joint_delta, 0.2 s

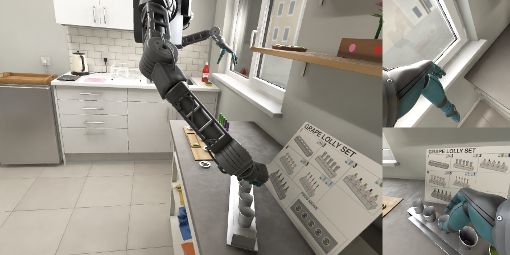R joints 21 57 -44 43 139 -60 -62, 447 -508 121, -15 56 -82, 96 27 1, 15, tips 15 25 125, 16 68 125, 7 43 70, -10 41 64. L joints -45 39 55 133 64 -74 -3, 323 499 383, 0 0 -100, -100 0 0, 96, tips 15 12 123, 21 -106 124, 4 -106 125, -13 -107 122. Torso joints 636. Base. Camera 334 -1195 553, -12 92 -37, 98 16 8

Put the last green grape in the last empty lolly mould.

R475534505572500513516501t500500500i499500500m499501503r500500501 L500500501500500500500500 B500500500
